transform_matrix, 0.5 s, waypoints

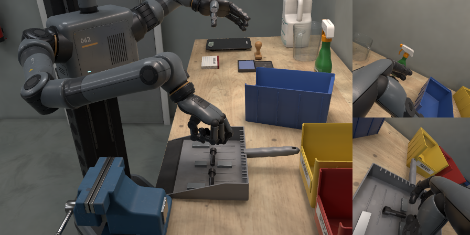R 712 -34 58, 6 -7 -100, 91 42 3, 11, tips 17 27 107, 26 66 109, 6 44 75, -13 41 67. L 436 319 251, 83 -32 -47, -33 -94 5, 96, tips 17 13 122, 29 -106 124, 6 -107 125, -18 -107 121. Camera 1265 -525 541, -72 51 -48, 61 79 -8
right matrix: -0.413 0.909 0.061 0.712 0.907 0.416 -0.069 -0.034 -0.088 0.027 -0.996 0.058; gripper: 0.011; thumb: 0.017 0.027 0.107; index: 0.026 0.066 0.109; middle: 0.006 0.044 0.075; ring: -0.013 0.041 0.067
left matrix: 0.459 -0.330 0.825 0.436 -0.110 -0.942 -0.316 0.319 0.882 0.054 -0.469 0.251; gripper: 0.096; thumb: 0.017 0.013 0.122; index: 0.029 -0.106 0.124; middle: 0.006 -0.107 0.125; ring: -0.018 -0.107 0.121

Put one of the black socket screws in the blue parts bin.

right matrix: -0.402 0.913 0.061 0.707 0.911 0.406 -0.069 -0.020 -0.088 0.028 -0.996 0.007; thumb: 0.017 0.028 0.107; index: 0.026 0.066 0.108; ring: -0.013 0.041 0.066
left matrix: 0.458 -0.330 0.825 0.435 -0.110 -0.942 -0.316 0.319 0.882 0.054 -0.468 0.251
